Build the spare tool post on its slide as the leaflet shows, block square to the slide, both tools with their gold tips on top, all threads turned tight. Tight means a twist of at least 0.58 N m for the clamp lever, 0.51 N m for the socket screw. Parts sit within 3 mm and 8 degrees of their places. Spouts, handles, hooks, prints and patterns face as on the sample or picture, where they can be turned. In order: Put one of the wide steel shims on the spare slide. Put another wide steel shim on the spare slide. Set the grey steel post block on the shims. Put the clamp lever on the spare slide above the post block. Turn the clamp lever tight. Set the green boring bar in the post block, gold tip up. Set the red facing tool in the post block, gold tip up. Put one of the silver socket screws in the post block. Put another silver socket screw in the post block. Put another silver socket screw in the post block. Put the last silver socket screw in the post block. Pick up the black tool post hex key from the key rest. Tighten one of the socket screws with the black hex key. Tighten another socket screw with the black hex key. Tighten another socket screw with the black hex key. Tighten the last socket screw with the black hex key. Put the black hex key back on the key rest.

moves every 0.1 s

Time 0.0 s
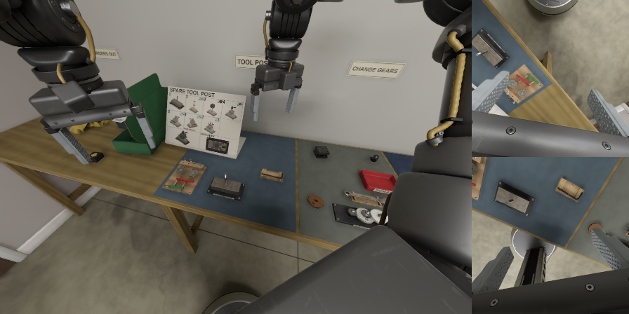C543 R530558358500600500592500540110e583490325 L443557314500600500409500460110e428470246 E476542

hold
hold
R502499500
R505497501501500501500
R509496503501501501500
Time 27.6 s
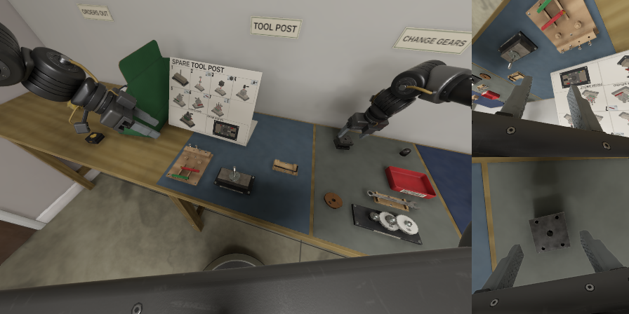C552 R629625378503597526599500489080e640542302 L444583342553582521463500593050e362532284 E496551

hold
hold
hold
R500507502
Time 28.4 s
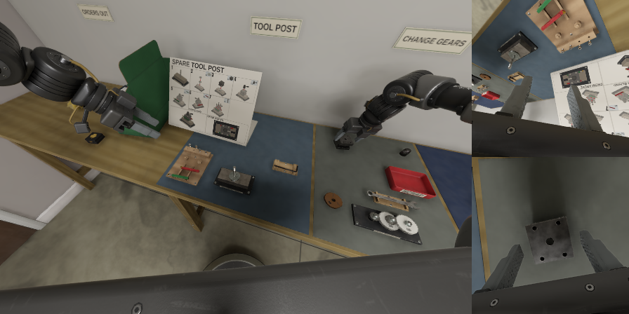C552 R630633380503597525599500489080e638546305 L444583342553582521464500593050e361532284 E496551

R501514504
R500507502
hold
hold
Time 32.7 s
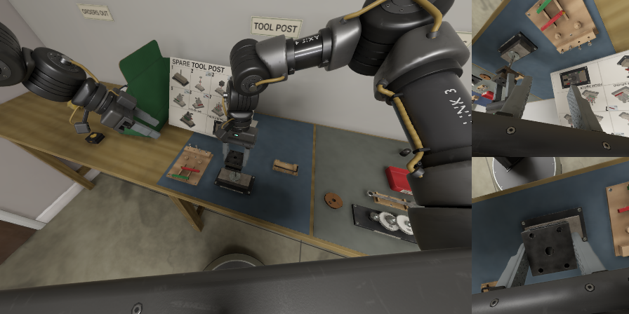C552 R502610331492597476405500532056e565521331 L444584342553582521464500593050e362532284 E496551

Re499500500
hold
hold
hold
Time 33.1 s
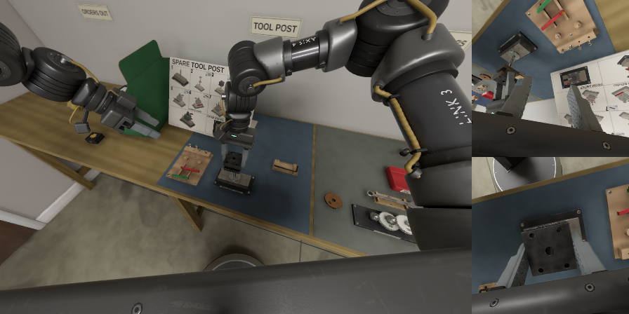C552 R501610330492597476405500532056e565521331 L444584342553582521464500593050e362532284 E496551

hold
R501501500
R501505500
R501507500
R501505500500500501500
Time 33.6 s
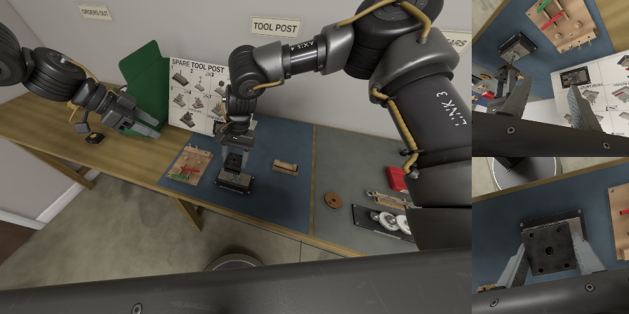C552 R502613330492597476405500532056e564523331 L444584342553582521464500593050e362532284 E496551

R500502499
hold
hold
hold
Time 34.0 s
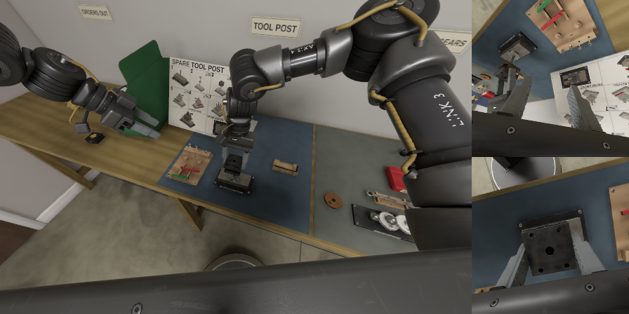C552 R502614330491597476405500532056e565524332 L444584342553582521464500593050e362532284 E496551

hold
hold
R501507500
R501517500
R500524500
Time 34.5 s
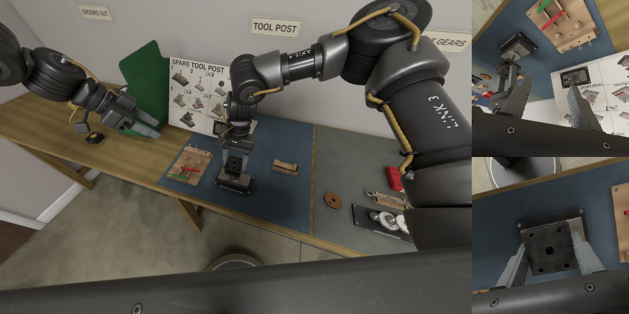C552 R502618331491597476405500532056e565527333 L444583342553582521464500593050e362532285 E496551

R500524499
R500519499e495513503
R500514499500500500514e495505501
R500506499e497501500
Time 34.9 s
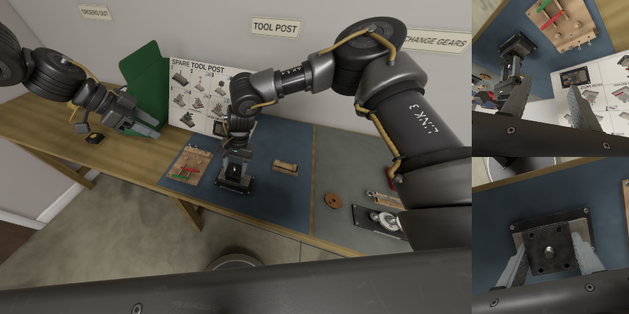C552 R502627330492597475405500532056e563533334 L444584342553582521464500593050e362532284 E496551

Re500501500
hold
hold
hold
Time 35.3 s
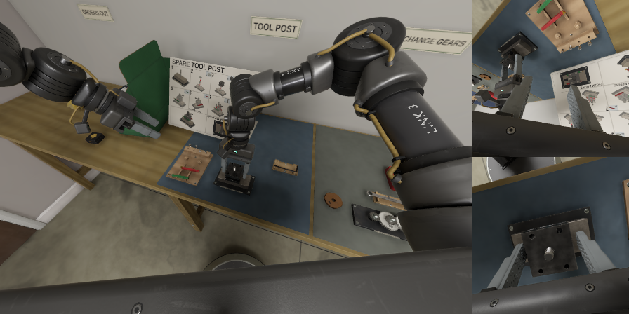C552 R502627330491597476405500532070e563533334 L444584342553582521464500593050e362532284 E496551

hold
hold
R500488500
R502476501500500500478
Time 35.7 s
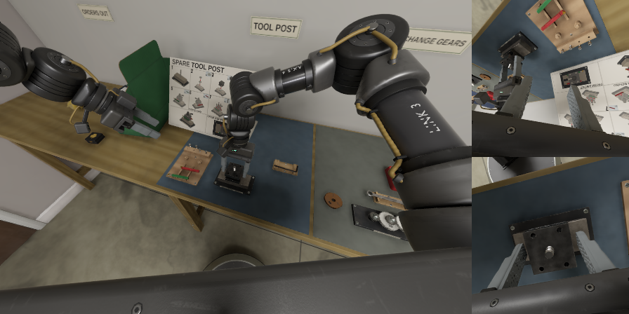C552 R502624330491597476405500532070e563532334 L444584342553582521464500593050e362532284 E496551

R513469502501500499500
R527470503502502498500
R544475506502503497500
R558483509502504496500
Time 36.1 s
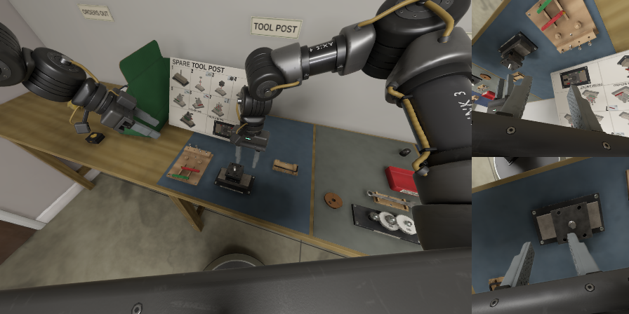C552 R515613332494597478406502535048e573523332 L444584342553582521464500593050e362532285 E496551

R564490511503504496500e547484488
R566494511504504495500
R567496511504505495500
R566498510504506494500
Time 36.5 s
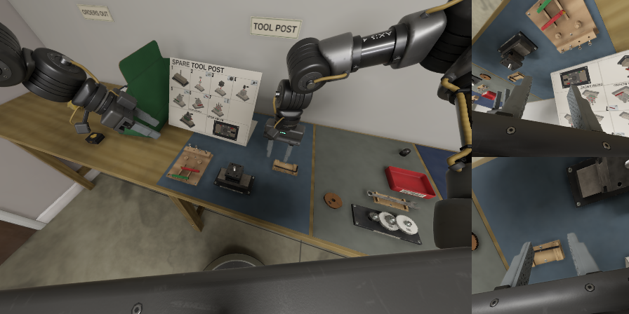C552 R543611337499599484409505542048e594518326 L444584342553582521464500593050e362532285 E496551

R567500511505506494500e542495482
R567502511505506494500e540496480
R566503511505506494500e538499480
R566503511506506494500
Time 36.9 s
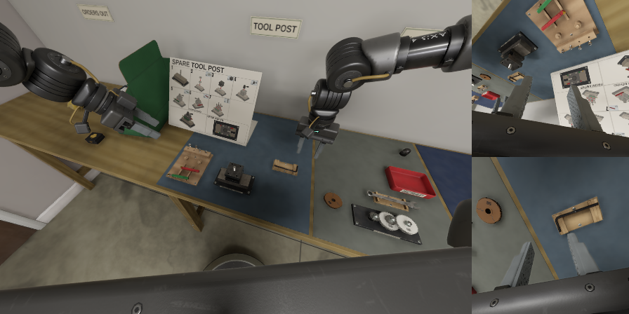C552 R570612341505599491414509550048e611517318 L444584342553582521464500593050e361532285 E496551

R566503511507507494500
R566504511507507494500
R568505511507507493500e532506477
R567505512507507494500e529506477
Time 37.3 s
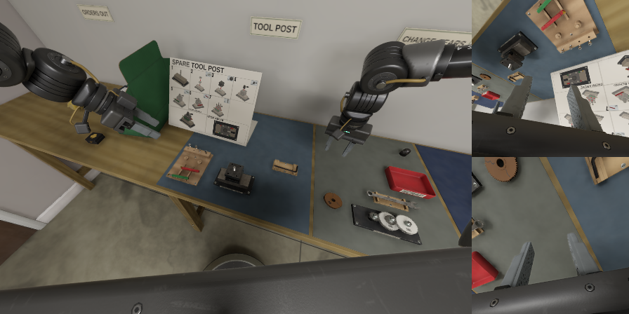C552 R598614346513599500420511559048e626520308 L444584342553582521464500593050e361532285 E496551

R566505512507507494500
R566505512507507494500
R567507512507507495500
R566507512508506495500
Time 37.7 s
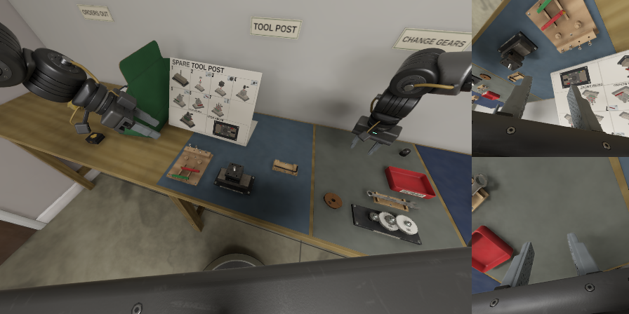C552 R626616351520598507427510568048e638525298 L444584342553582521464500593050e362532285 E496551

R567507512508506495500
R566507513508506495500e521526481
R566508513508506496500e519529483
R566508512507506496500e516528484
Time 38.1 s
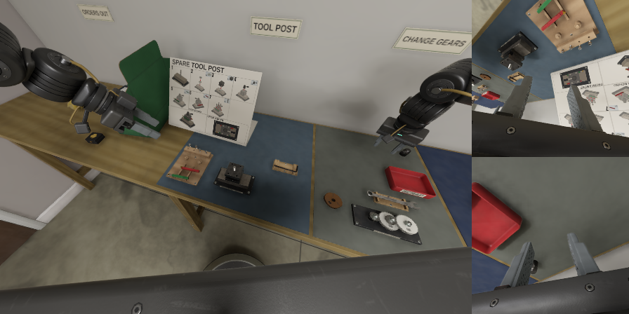C552 R653620355526595515434506575048e647534290 L444584342553582521464500593050e361532285 E496551

R566508512507505496500e512525488
R566509512507505496500e508523493
R565510513507505497500e503519500
R562511512506504497500e499518507
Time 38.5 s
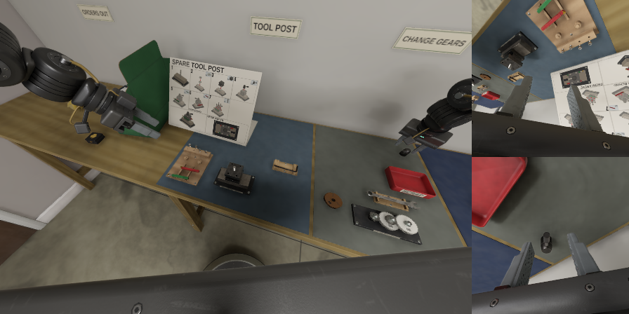C552 R680624360531593521440502580048e650543287 L444583342553582521464500593050e361532285 E496551

R554510511505503497500e496516511
R544510510504502498500
R530508509503501498500
R518506507
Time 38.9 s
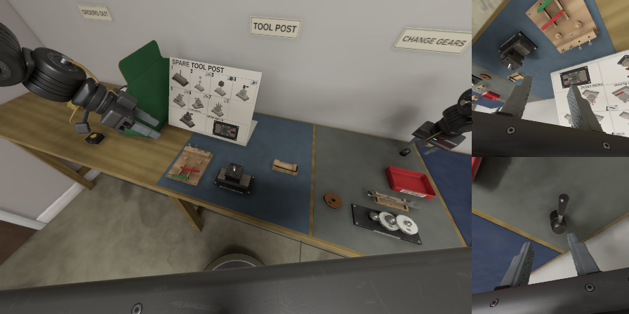C552 R697628363534591524442500581048e648549292 L444584342553582521464500593050e361532284 E496551

R507503505
R502501502501500500500
hold
hold
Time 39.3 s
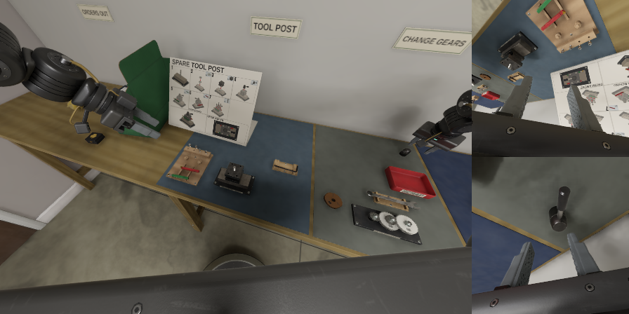C552 R698629363534591525442500581048e647550294 L444584342553582521464500593050e361532285 E496551

R491508503
R485516505
R487520506
R494520506
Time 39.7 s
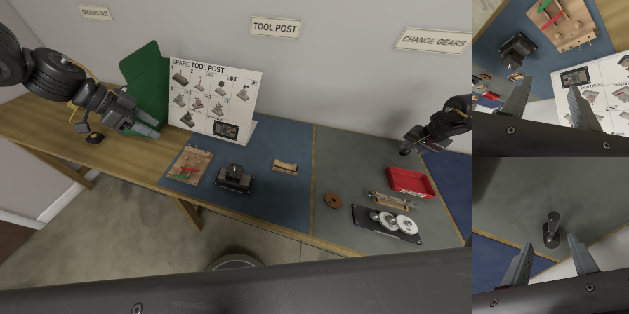C552 R694635365534591525442500581048e647553294 L444584342553582521464500593050e362532285 E496551

R500518505
R504515504
R503508502
hold
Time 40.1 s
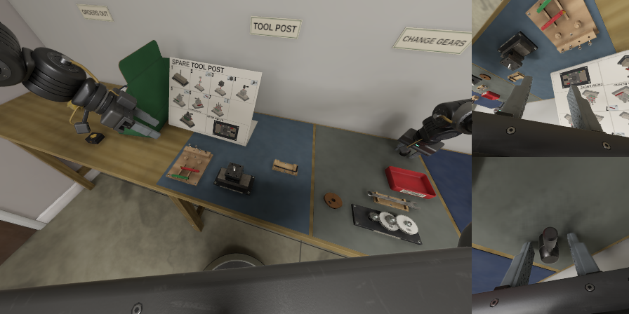C552 R695640367534591525442500581048e644557298 L444584342553582521464500593050e361532284 E496551

R500499500
R500499500500500500460
R500500500500500500460
R500500500500500500460
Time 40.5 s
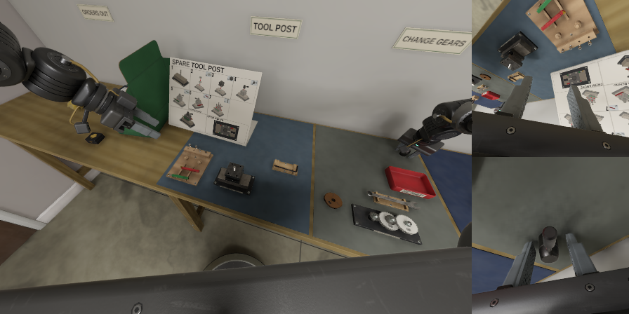C552 R695640367534591525442500581037e644557298 L444584342553582521464500593050e362532285 E496551

R500500500500500500460
R500500500500500500471
hold
hold
hold
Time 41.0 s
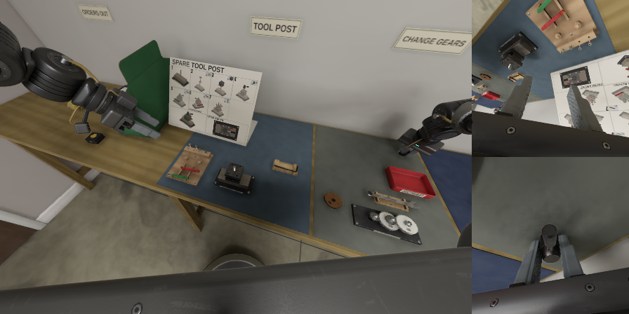C552 R695640367534591525442500581025e644557298 L444584342553582521464500593050e362532285 E496551

R500490499
R498480499500499500500
R487475498498496500500
R473476495496492500500
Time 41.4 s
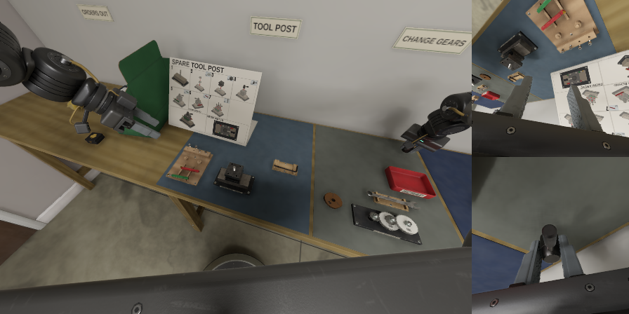C552 R691633366533591524439501579025e646553296 L444584342553582521464500593050e361532285 E496551

R457479492494488500500
R445481490492483501500
R438485488490480501500e504483491
R436487488489477501500
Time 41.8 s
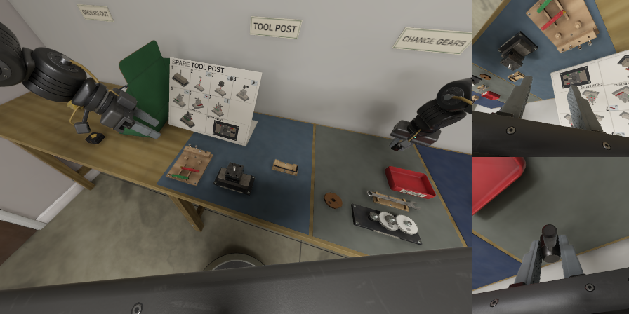C552 R669625362528594522421509561025e649546289 L444584342553582521464500593050e361532285 E496551

R434489488489475502500
R434490488488473503500
R434491487488471503500
R434492487489470503500
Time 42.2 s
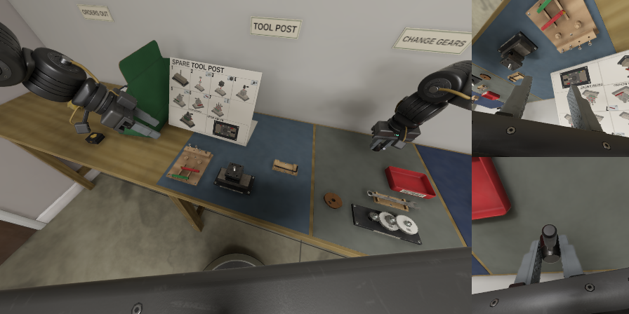C552 R642621357518597516404514524025e648541290 L444584342553582521464500593050e361532285 E496551

R432493487490468504500e488483514
R432493488490467505500e485478516
R432492487491466506500
R433493487492465507500
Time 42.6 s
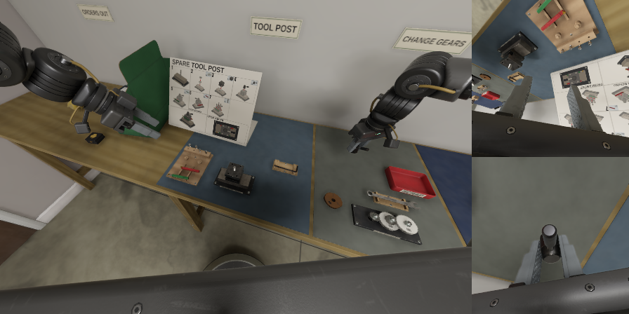C552 R614618352506599509403508475025e643535296 L444584342553582521464500593050e362532285 E496551

R433494487493464508500
R433494487494464508500
R432495487495464508500e479491521
R432495487496465509500e476490522
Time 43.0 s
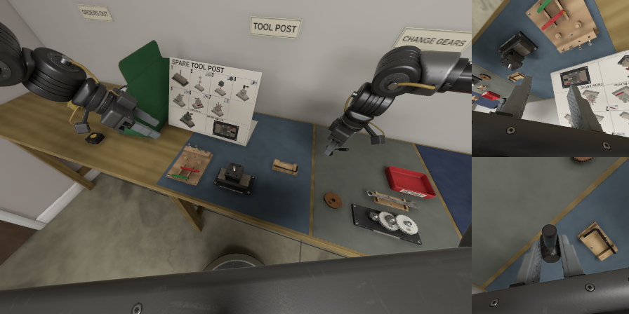C552 R587615347493600501428496431025e635531304 L444584342553582521464500593050e361532285 E496551

R432494487498465510500
R432494487499465511500
R433496487500467511500
R432496487500468511500
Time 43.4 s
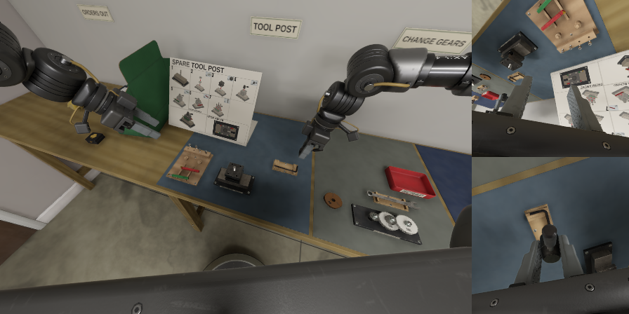C552 R560613342480598494470488405025e625529313 L444584342553582521464500593050e361532285 E496551

R432496488501469511500
R432496487502471511500
R432497487503473511500
R433497487503475511500
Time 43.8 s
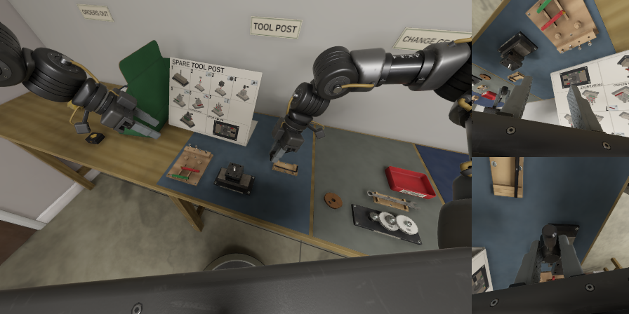C552 R532612336470595487512490401025e611530323 L444584342553582521464500593050e362532285 E496551

R435498488503478510500
R438500488504481509500
R446501490503485507500e462503514
R456502492502489506500
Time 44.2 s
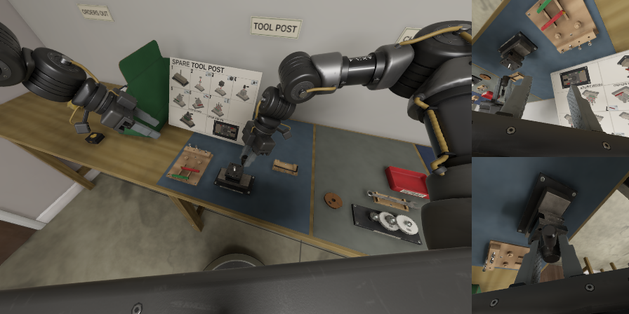C552 R508611332464592483538497407025e594532330 L444584342553582521464500593050e362532284 E496551

R470503495502493504500
R482505496501496503500
hold
R498501500
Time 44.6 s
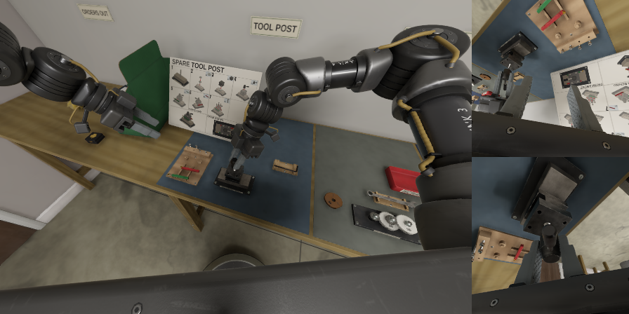C552 R501613331462591482542499409025e587534333 L444583342553582521464500593050e362532284 E496551

hold
hold
R501503500501500500500
R501507500
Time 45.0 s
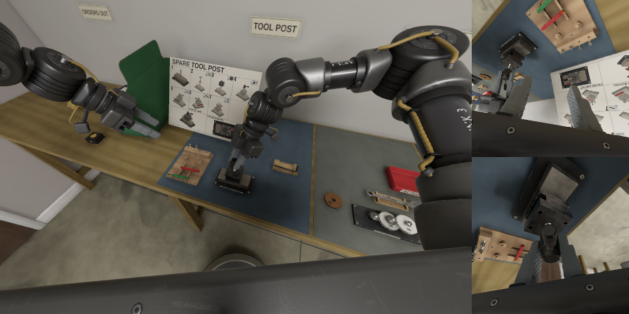C552 R501614331462591482542500409025e587534333 L444583342553582521464500593050e362532285 E496551

R501509500
R500508500
R500505500
hold
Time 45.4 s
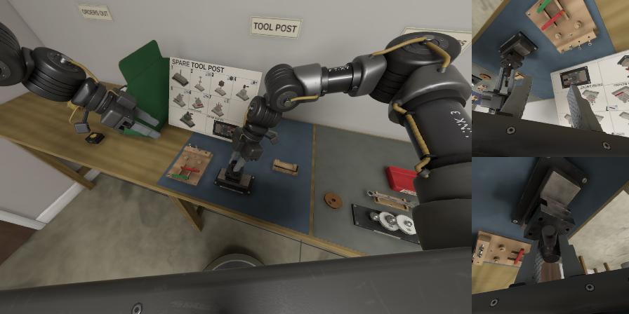C552 R501617331462591482542500409025e587537333 L444583342553582521464500593050e362532284 E496551

hold
R500503499
R500506500500500500511
R500505500
hold
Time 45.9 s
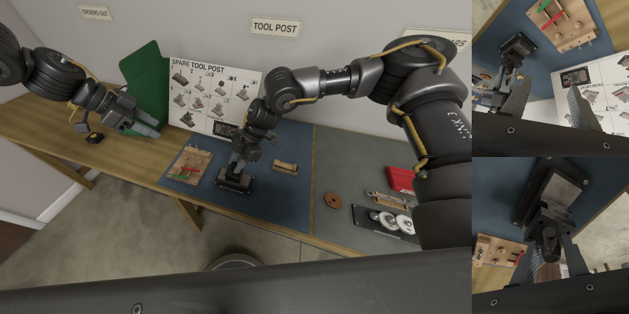C552 R501618331462591482542500409036e587538333 L444583342553582521464500593050e362532284 E496551

hold
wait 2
R503494501
R505488502
R507484503
